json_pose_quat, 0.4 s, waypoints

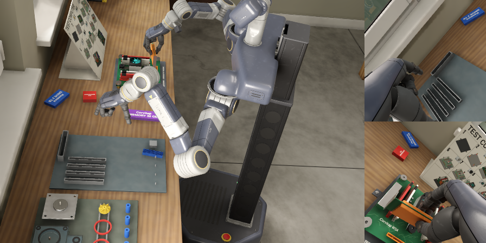R 459 -179 169, 0 0 -100, 93 37 0, 8, tips 15 33 124, 24 56 126, 7 57 125, -10 43 56, -22 41 51. L 431 395 252, 1 1 -100, -100 0 -1, 72, tips 15 13 123, 15 -106 123, 6 -43 74, -10 -40 66, -21 -39 59. Base. Camera 8 1498 1293, 12 -74 -66, -96 -25 11
{"right": {"position": [0.459, -0.179, 0.169], "rotation": [0.002, 0.560, 0.829, 0.002], "gripper": 0.008, "thumb": [0.015, 0.033, 0.124], "index": [0.024, 0.056, 0.126], "middle": [0.007, 0.057, 0.125], "ring": [-0.010, 0.043, 0.056], "little": [-0.022, 0.041, 0.051]}, "left": {"position": [0.431, 0.395, 0.252], "rotation": [0.004, -0.708, 0.706, 0.001], "gripper": 0.072, "thumb": [0.015, 0.013, 0.123], "index": [0.015, -0.106, 0.123], "middle": [0.006, -0.043, 0.074], "ring": [-0.010, -0.040, 0.066], "little": [-0.021, -0.039, 0.059]}, "base": [0.000, 0.000, 0.000]}

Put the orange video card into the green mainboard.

{"right": {"position": [0.460, -0.179, 0.169], "rotation": [0.002, 0.560, 0.829, 0.001], "gripper": 0.000, "thumb": [0.017, 0.055, 0.116], "index": [0.021, 0.044, 0.121], "middle": [0.006, 0.046, 0.120], "ring": [-0.011, 0.043, 0.056]}, "left": {"position": [0.431, 0.395, 0.251], "rotation": [0.004, -0.708, 0.706, 0.000], "thumb": [0.015, 0.012, 0.123], "index": [0.015, -0.106, 0.124]}, "base": [0.000, -0.005, -0.079]}
